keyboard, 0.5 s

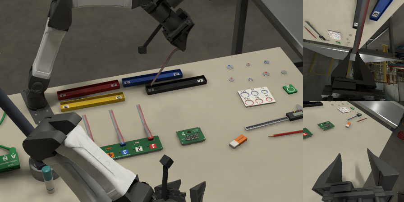R 88 1031 848, 61 42 67, 79 -43 -45, 75. L 88 978 1387, 64 75 18, -27 0 96, 16. Camera 1149, -1 66 75, 100 1 0

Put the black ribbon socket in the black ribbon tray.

L> d29 f50 w9 l1 x10
